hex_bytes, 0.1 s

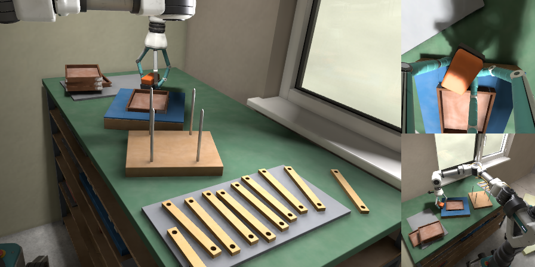R -149 428 1262, -4 100 -3, 91 2 -42, 37, tips 0 -40 198, 6 16 194, -3 16 193. Base. Camera 1290, 4 44 90, 100 -8 0

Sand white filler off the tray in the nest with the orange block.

8248487FC8087C283AE0E800800800800800800800800800800800800
